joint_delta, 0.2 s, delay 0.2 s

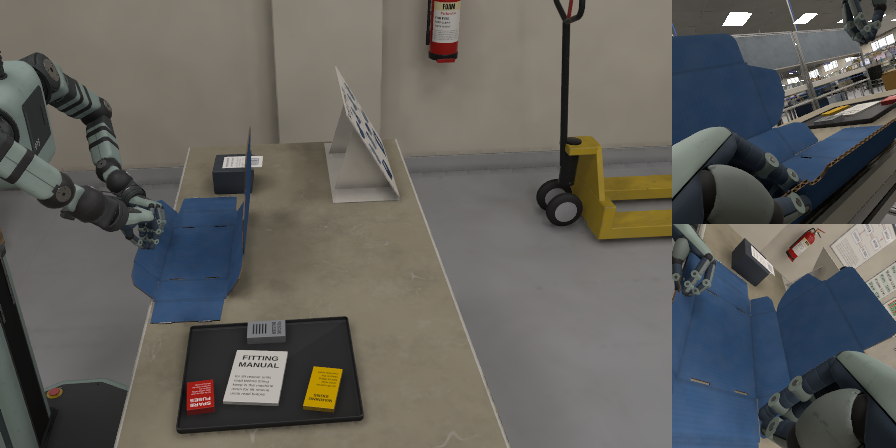R joints 166 53 -23 135 -8 -9 -94, 373 -251 179, 10 13 -99, 61 78 16, 0, tips 12 36 103, 19 42 105, 4 41 105, -10 42 102. L joints 22 54 95 122 -22 8 -113, 335 14 48, 12 -72 -68, -81 33 -49, 0, tips 13 -34 104, 18 -44 106, 3 -45 104, -9 -42 102. Torso joints 828. Base. Camera 673 -1579 975, 7 86 -50, 100 -9 -1

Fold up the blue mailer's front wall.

R501499499500500499501500t501500500i499498500m500499500r500501500 L608514541522723599782500t504464477i497527485m501509496r500508496 B500500500
